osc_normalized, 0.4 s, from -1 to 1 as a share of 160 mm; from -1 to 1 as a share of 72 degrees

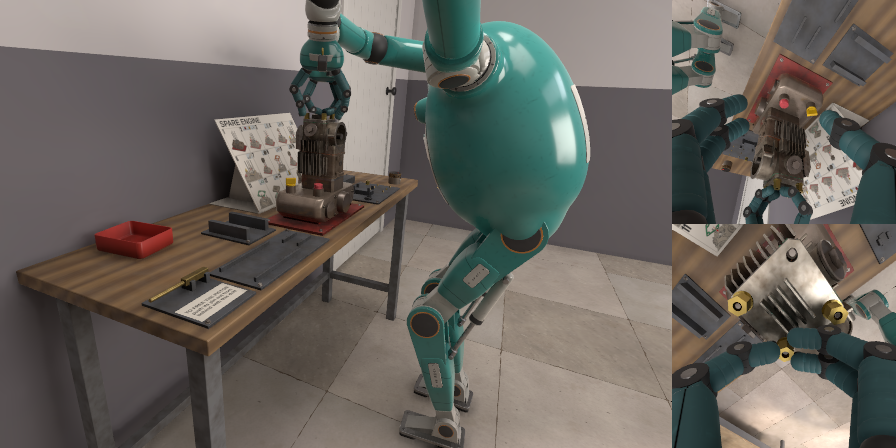R 419 128 976, 1 0 -100, -62 -78 -1, 6, tips 0 -12 130, 12 11 131, -12 13 132. L 327 326 1003, 11 -24 -97, 91 42 0, 63, tips 0 41 145, 12 -39 147, -12 -39 147. Base. Camera -89 1158 1063, 38 -86 -33, -91 -42 4

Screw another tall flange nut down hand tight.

[-0.014, -0.013, -0.002, 0.000, 0.001, -0.403, 0.97, 0.000, 0.000, -0.009, 0.000, -0.007, -0.005, 0.000, 0.000, -0.008, 0.000, 0.000, 0.000, 0.000, 0.000, 0.000, 0.00, 0.000, 0.000, 0.000, 0.000, 0.000, 0.000, 0.000, 0.000, 0.000, 0.000, 0.000, 0.000]
